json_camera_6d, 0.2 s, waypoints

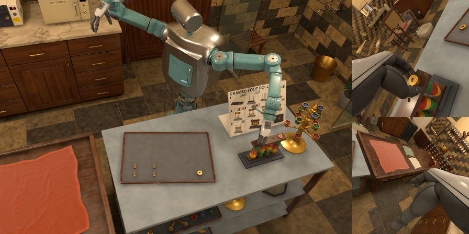R -427 -531 1721, -7 66 75, -64 54 -54, 96, tips 15 -12 123, 21 106 124, 4 106 125. L 472 131 1649, -6 66 75, 16 -74 66, 30, tips 15 -24 124, 24 -69 125, 6 -70 125. Base. Camera 2281, 7 -66 -75
{"right": {"position": [-0.427, -0.531, 1.721], "rotation": [0.762, 0.519, -0.387, -0.644, 0.544, -0.538], "gripper": 0.096, "thumb": [0.015, -0.012, 0.123], "index": [0.021, 0.106, 0.124], "middle": [0.004, 0.106, 0.125]}, "left": {"position": [0.472, 0.131, 1.649], "rotation": [-0.985, -0.160, 0.064, 0.162, -0.737, 0.656], "gripper": 0.030, "thumb": [0.015, -0.024, 0.124], "index": [0.024, -0.069, 0.125], "middle": [0.006, -0.070, 0.125]}, "base": [0.000, 0.000, 0.000]}

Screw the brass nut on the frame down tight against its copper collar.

{"right": {"position": [-0.427, -0.531, 1.721], "rotation": [0.762, 0.519, -0.388, -0.644, 0.544, -0.538], "gripper": 0.096, "thumb": [0.015, -0.012, 0.123], "index": [0.021, 0.106, 0.124], "middle": [0.004, 0.106, 0.125]}, "left": {"position": [0.471, 0.131, 1.649], "rotation": [-0.983, 0.080, -0.163, -0.167, -0.750, 0.640], "gripper": 0.031, "thumb": [0.015, -0.024, 0.124], "index": [0.024, -0.069, 0.125], "middle": [0.006, -0.070, 0.125]}, "base": [0.000, 0.000, 0.000]}
